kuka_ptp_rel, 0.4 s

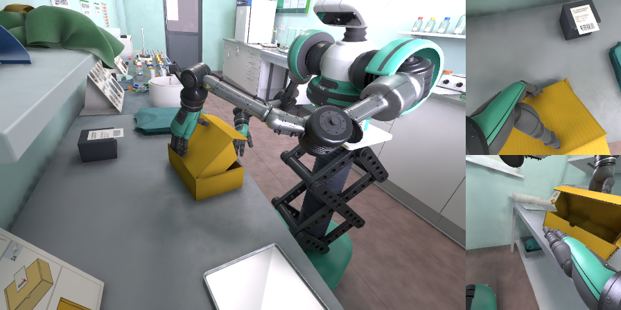R joints -5 35 -13 122 75 -57 -26, 344 -68 779, -16 48 -86, 65 71 27, 29, tips 56 104 75, 27 143 97, 5 153 102, -18 145 98, -40 123 85. L joints 74 14 -52 69 63 -92 67, 577 -6 918, -46 -48 -75, -79 -17 60, 96, tips 15 13 123, 21 -104 125, 4 -106 125, -13 -109 121, -28 -104 102. Torso joints 224. Base. Camera 689 662 1244, -31 -81 -50, -95 32 7

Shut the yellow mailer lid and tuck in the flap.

R: GRIP(29.1)
L: PTP_REL {A1 -0.38, A2 0.96, A3 -0.98, A4 1.87, A5 -3.64, A6 3.27, A7 0.00}
L: SET_ring({ring_x 1.2, ring_y 1.6, ring_z 0.3})
